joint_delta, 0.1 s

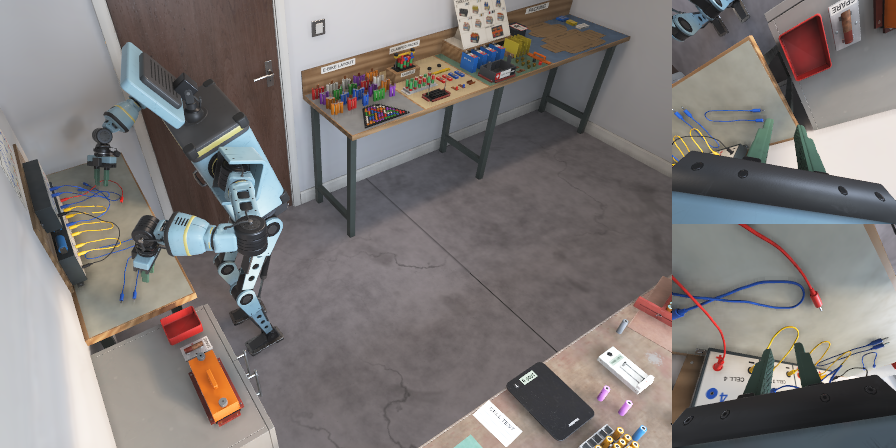R joints 74 86 -78 107 104 -42 -40, 440 -416 94, 37 42 -83, -75 66 0, 30. L joints 127 81 -104 120 95 -78 1, 417 377 233, 20 -16 -97, 61 79 0, 30. Torso joints 475. Base. Camera 435 1616 1432, -37 -63 -68, -85 52 -2

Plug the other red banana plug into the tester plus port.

R470528500523606449262500 L500499500499500500500500 B500500500
